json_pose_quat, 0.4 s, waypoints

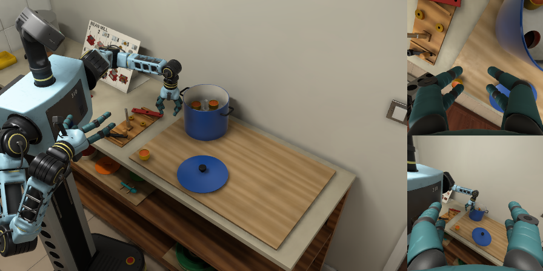R 296 -118 591, -8 99 -10, 96 10 27, 112, tips 19 -66 131, 19 66 131, -19 66 131, -19 -66 131. L 263 462 202, -11 -3 -99, 96 27 -11, 42, tips 19 29 130, 19 -29 131, -19 -29 131, -19 29 131. Base. Camera 934 -869 1363, -26 70 -66, 94 35 0
{"right": {"position": [0.296, -0.118, 0.591], "rotation": [0.424, -0.424, -0.609, -0.520], "gripper": 0.112, "thumb": [0.019, -0.066, 0.131], "index": [0.019, 0.066, 0.131], "middle": [-0.019, 0.066, 0.131], "ring": [-0.019, -0.066, 0.131]}, "left": {"position": [0.263, 0.462, 0.202], "rotation": [0.034, -0.601, -0.797, 0.044], "gripper": 0.042, "thumb": [0.019, 0.029, 0.130], "index": [0.019, -0.029, 0.131], "middle": [-0.019, -0.029, 0.131], "ring": [-0.019, 0.029, 0.131]}, "base": [0.000, 0.000, 0.000]}

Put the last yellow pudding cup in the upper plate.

{"right": {"rotation": [0.423, -0.424, -0.608, -0.520]}, "left": {"position": [0.227, 0.373, 0.144], "rotation": [-0.003, -0.780, -0.623, 0.060], "ring": [-0.019, 0.030, 0.131]}}
